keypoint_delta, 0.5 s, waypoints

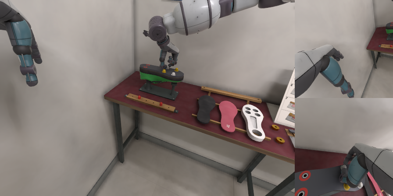R 136 336 794, 0 100 -1, 84 0 55, 6, tips 24 39 133, 27 74 135, 9 56 79. L -293 161 351, 0 100 0, 51 0 -86, 119, tips 21 13 152, 30 -130 154, 6 -130 154. Base. Camera 497, 2 58 82, 100 -4 0

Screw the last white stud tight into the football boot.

R501500505527500484474501515t500499500i500504500m500499503 L501500500499500501499500501 B500500500
